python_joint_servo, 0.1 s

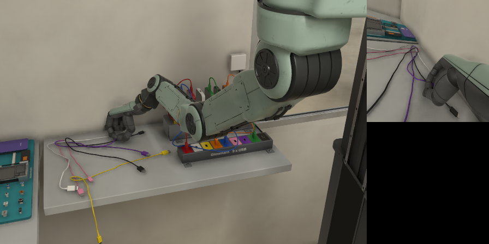R joints 67 45 44 37 -63 -39, 492 -621 854, 20 15 -97, 83 -54 9, 0, tips 23 48 129, 25 62 131, 8 54 76, -14 50 68. Torso joints 645. Camera 285 672 1612, -2 -88 -47, -100 2 -1
arm.servo_j([1.175, 0.789, 0.774, 0.642, -1.104, -0.686])
arm.gripper.move(0.000)
arm.move_thumb(0.023, 0.048, 0.129)
arm.move_index(0.025, 0.062, 0.131)
arm.move_middle(0.008, 0.054, 0.076)
arm.move_ring(-0.014, 0.050, 0.068)
torso.move(0.645)

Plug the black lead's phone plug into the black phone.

arm.servo_j([1.174, 0.780, 0.802, 0.630, -1.115, -0.669])
arm.move_thumb(0.027, 0.077, 0.107)
arm.move_index(0.032, 0.035, 0.108)
arm.move_ring(-0.013, 0.051, 0.068)
